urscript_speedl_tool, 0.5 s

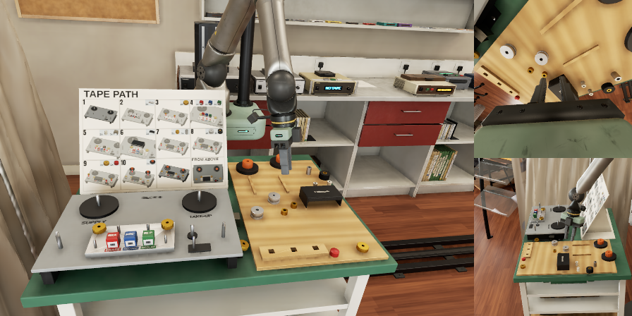R 160 405 753, 16 97 -17, 36 11 93, 27. Base. Camera 509, 2 45 89, 100 -5 0

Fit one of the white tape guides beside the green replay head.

speedl(in_tool([-0.119, 0.155, 0.075, -0.26, 0.06, -0.35]), a=5)
rq_move(194)
set_base([0.000, 0.000, 0.000])
